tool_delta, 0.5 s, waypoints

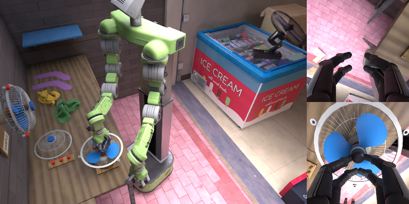R -295 1013 708, 0 100 0, 48 0 88, 23, tips 18 -18 146, 18 21 146, -18 6 142, -18 -6 142. L -77 1072 527, 0 100 1, -78 -1 63, 30, tips 18 23 147, 18 -23 147, -18 -23 146, -18 23 147. Base. Camera 1196, 0 68 74, 100 0 0

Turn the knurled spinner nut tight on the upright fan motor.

R516485501500501628485t500515494i500477491m500492496r500508497 L500501500500500500501t500500500i500500500m500500500r500500500 B500500500
